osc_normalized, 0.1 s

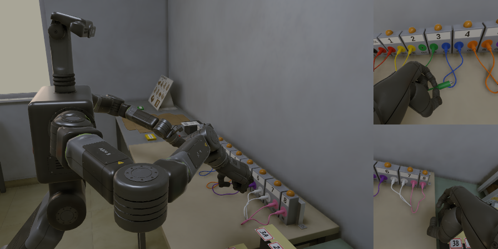R 471 -269 193, 11 30 -95, 94 -34 0, 12, tips 18 27 106, 17 66 108, 6 43 74, -10 40 66, -22 39 59. L 512 225 55, 15 -42 -90, -92 -39 3, 0, tips 18 -38 106, 19 -55 107, 6 -45 64, -10 -43 57, -22 -41 52. Base. Camera 69 -983 652, 31 90 -30, 95 -32 1

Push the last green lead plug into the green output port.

[0.000, 0.000, 0.000, 0.000, 0.000, 0.000, 0.75, 0.000, 0.000, 0.000, 0.000, 0.000, 0.000, 0.000, 0.000, 0.000, 0.000, 0.000, 0.000, 0.000, 0.000, 0.000, 0.062, 0.058, 0.006, 0.000, 0.013, 0.195, 0.99, 0.001, -0.007, -0.006, 0.002, 0.012, -0.007, 0.000, 0.000, 0.000, 0.000, 0.000, 0.000, -0.001, -0.006, -0.001, 0.000, 0.000, 0.000]
